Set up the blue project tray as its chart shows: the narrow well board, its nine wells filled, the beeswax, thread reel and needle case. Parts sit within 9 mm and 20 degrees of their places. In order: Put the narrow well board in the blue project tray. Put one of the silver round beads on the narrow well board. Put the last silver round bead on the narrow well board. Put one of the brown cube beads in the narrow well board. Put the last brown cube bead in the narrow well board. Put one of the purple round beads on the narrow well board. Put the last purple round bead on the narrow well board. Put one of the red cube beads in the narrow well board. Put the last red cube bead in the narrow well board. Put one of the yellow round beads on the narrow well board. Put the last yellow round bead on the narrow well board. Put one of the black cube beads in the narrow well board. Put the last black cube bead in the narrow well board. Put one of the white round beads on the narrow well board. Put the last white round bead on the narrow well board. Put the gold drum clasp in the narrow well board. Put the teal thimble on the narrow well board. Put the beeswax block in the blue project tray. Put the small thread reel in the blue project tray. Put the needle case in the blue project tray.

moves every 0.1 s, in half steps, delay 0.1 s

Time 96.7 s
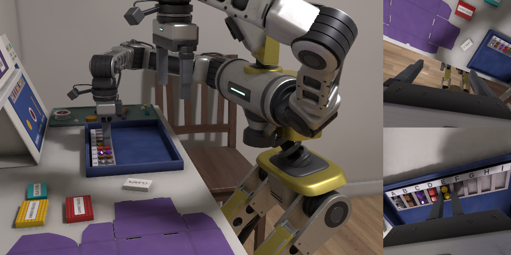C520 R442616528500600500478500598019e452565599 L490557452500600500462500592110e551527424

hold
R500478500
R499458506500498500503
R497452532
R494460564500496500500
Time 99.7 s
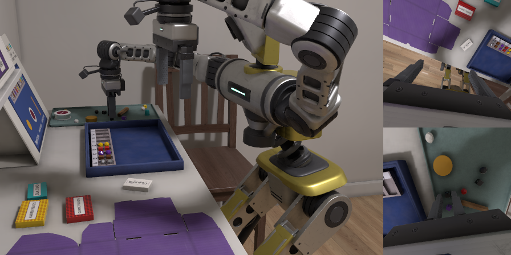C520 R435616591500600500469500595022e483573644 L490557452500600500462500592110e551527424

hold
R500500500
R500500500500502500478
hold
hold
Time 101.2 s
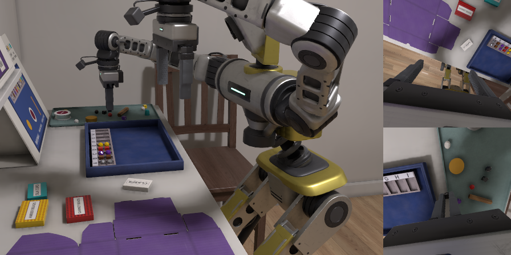C520 R435606580500600501471499596011e475569638 L490557452500600500461500592110e551527424

R501500400498504500500e447480435
R501500402500504500500
R501502402500504500500
R503502402498504500500
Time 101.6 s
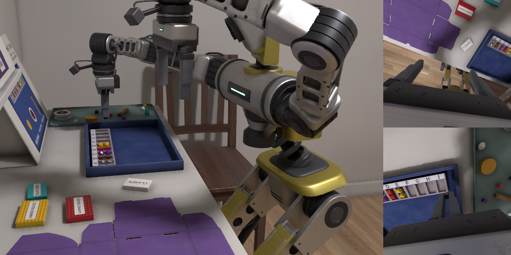C520 R436606559500600501474499596011e463565624 L490557452500600500461500592110e551528424

R503504404498504502500
R502512416498504502500
R500522433500504500500
R500528463
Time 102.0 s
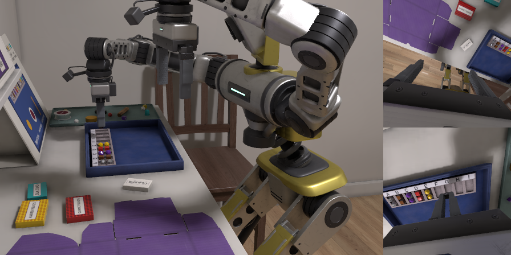C520 R436607539500600500477500597011e455563608 L490557452500600500462500592110e551528424

R499528487
R500520500
hold
R500502500
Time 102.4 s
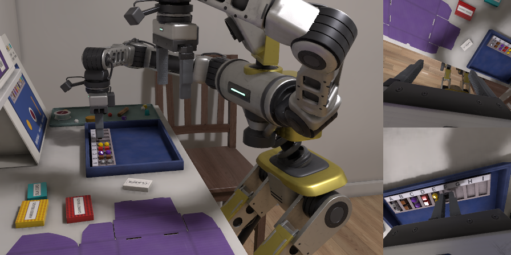C520 R436613535500600500478500598011e454565604 L490557452500600500462500592110e551528424

hold
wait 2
R500506500
R500514500
R500516500
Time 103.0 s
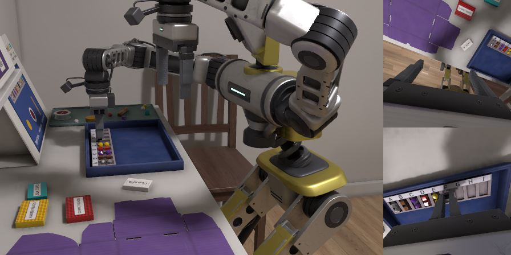C520 R436613535500600500478500597011e454566604 L490557452500600500462500592110e551528424

R500512500500500500510
R500506500500500500506
hold
hold
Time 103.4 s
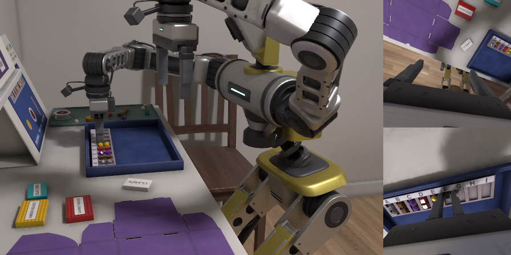C520 R436616534500600500478500597017e453567604 L490557452500600500462500592110e551528424

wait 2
R500478502
R499458506500502500505e505474505
R497452532500508500500e512476527
R492462564500516500500
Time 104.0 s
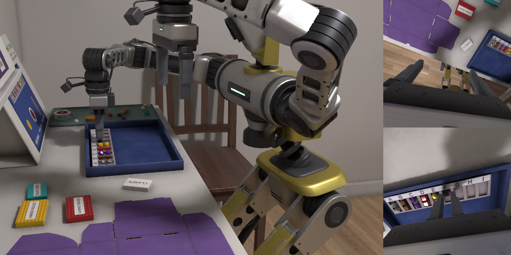C520 R436611535500600500478500598022e454564604 L490557452500600500462500592110e551528424

R487478589500522500500
R484490601500524500500
R485498605500524500500
R485500605500522500500
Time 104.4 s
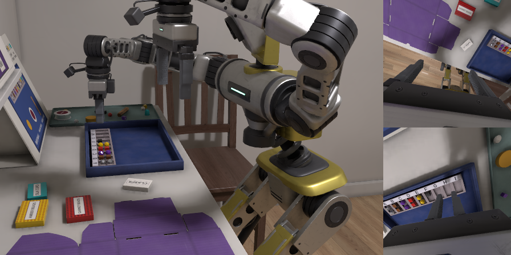C520 R433606552500600500492500600022e460564618 L490557452500600500462500592110e551527424

R485500607500522500500
R485500607502524500500
R487500606502524498500
R485500605500522498500
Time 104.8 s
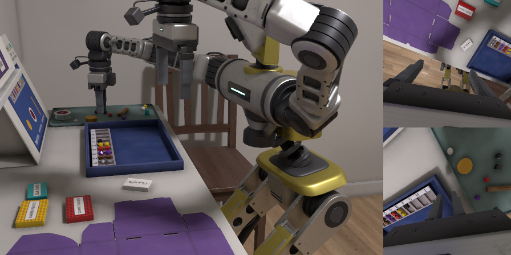C520 R430606575499600500510500600022e470568633 L490557452500600500462500592110e551527424

R485502607500524500500
R485502605502524500500
R488506592502522500500
R490512574500518500500
